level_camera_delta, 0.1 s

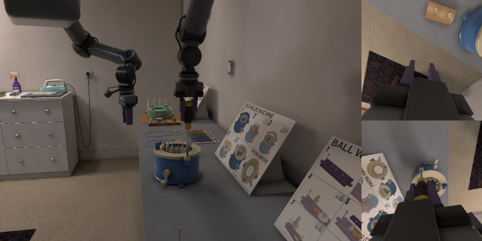R 27 204 922, -1 100 0, -99 -1 -15, 30. L -238 283 1180, 1 100 0, 48 -1 -88, 36. Base. Camera 473, 0 23 97, 100 -1 0

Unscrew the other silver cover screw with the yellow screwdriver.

R500503502499446499470 L499500500 B500500500
